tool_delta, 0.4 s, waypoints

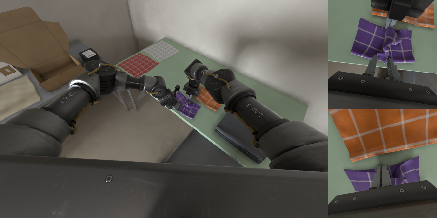R 193 686 525, 0 100 0, 73 0 -69, 2. L 90 644 432, 37 86 34, 68 -1 -73, 30. Base. Head 3 58. Camera 1507, 0 85 53, 100 0 0

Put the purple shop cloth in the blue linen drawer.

R500500501500500500499 L520466513490502517495 B500500500 E499500
